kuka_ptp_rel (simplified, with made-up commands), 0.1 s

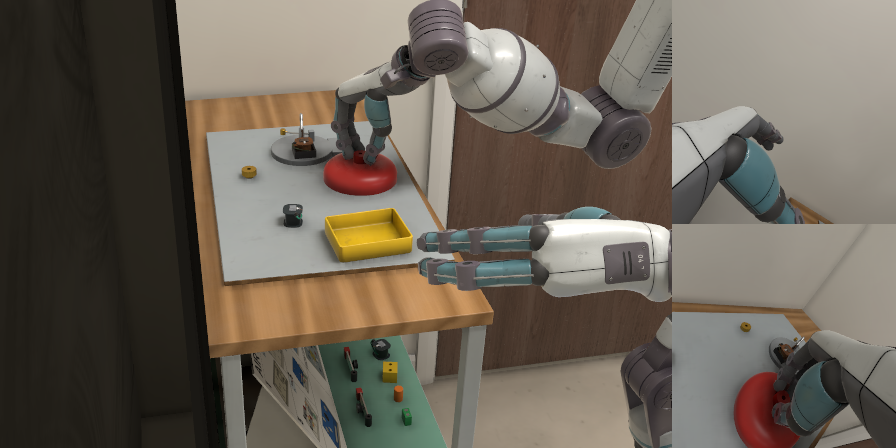R joints 16 13 -5 121 -25 -108 57, 548 -338 62, 2 -4 -100, 45 -89 5, 16, tips 22 40 153, 34 76 155, 9 76 155. L joints 9 23 11 121 63 -47 40, 627 240 242, 38 -86 -33, -92 -35 -16, 119, tips 21 13 152, 30 -130 154, 6 -130 154. Torso joints 553. Base. Camera 992 884 684, -27 -82 -51, -95 31 0

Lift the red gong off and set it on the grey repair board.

R: PTP_REL {A1 0.44, A2 0.09, A3 0.16, A4 0.53, A5 0.06, A6 -0.80, A7 -0.58}
R: GRIP(18.6)
R: SET_index({index_x 0.2, index_y 1.1, index_z 0.2})
R: SET_middle({middle_x 0.0, middle_y 2.1, middle_z 0.2})
